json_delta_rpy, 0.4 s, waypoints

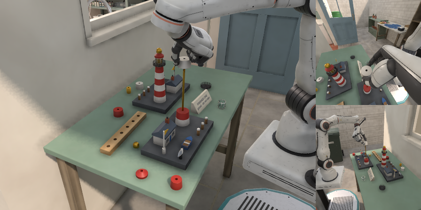R 460 183 309, 49 -26 -83, -46 -89 0, 26, tips 20 34 177, 21 97 178, 9 64 89, -14 61 79, -31 59 72. Base. Camera -68 939 666, 57 -64 -51, -76 -65 -2

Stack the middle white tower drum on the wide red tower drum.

{"arm": {"position": {"x": -0.5, "y": -1.0, "z": -10.6}, "rotation": {"roll": 0.4, "pitch": -0.4, "yaw": -0.1}, "grip": 0.08, "thumb": {"thumb_x": 1.0, "thumb_y": 14.9, "thumb_z": -3.0}, "index": {"index_x": 2.0, "index_y": -14.9, "index_z": -3.2}, "middle": {"middle_x": 0.0, "middle_y": 0.0, "middle_z": -0.1}, "ring": {"ring_x": 0.2, "ring_y": -0.9, "ring_z": 0.9}, "little": {"little_x": 0.7, "little_y": -0.1, "little_z": 0.1}}, "base": {"forward": 0.4, "left": 0.5, "turn_left": 0.0}}
